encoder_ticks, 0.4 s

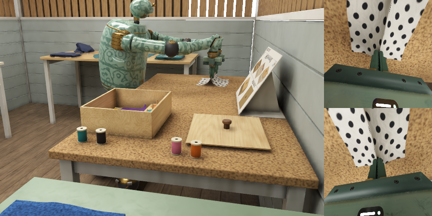R joints 96 1 -72 50 112 -120 -1, 642 -35 858, 0 -1 -100, 100 -3 0, 2. L joints 92 17 -67 62 113 -125 -8, 648 144 857, 1 0 -100, -100 4 -1, 2. Torso joints 203. Base. Camera 834 -1901 1202, -26 92 -29, 96 27 0
3136,2060,1226,2612,3323,678,2035,2,3093,2242,1286,2752,3337,628,1954,2,203,0,0,2048

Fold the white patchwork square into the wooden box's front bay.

3195,2062,1237,2613,3402,604,2083,1,3163,2241,1274,2744,3433,560,2011,0,203,0,0,2048
